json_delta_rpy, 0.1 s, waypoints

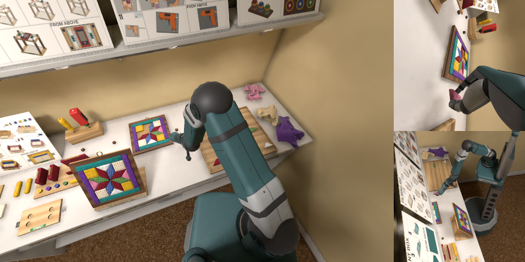R 472 350 78, 57 -11 -82, 18 98 0, 11, tips 15 27 124, 15 62 126, 7 44 69. Base. Head 9 56. Camera 10 184 864, 55 9 -83, 15 -99 0

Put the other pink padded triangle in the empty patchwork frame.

{"arm": {"position": {"x": -2.3, "y": 56.2, "z": -0.1}, "rotation": {"roll": 0.3, "pitch": 0.0, "yaw": 0.7}, "grip": 0.00, "thumb": {"thumb_x": 0.6, "thumb_y": 5.5, "thumb_z": -1.0}, "index": {"index_x": 0.3, "index_y": -5.1, "index_z": -1.3}, "middle": {"middle_x": -0.1, "middle_y": -0.1, "middle_z": 0.7}}, "head": {"pan": 0.8, "tilt": 0.0}}
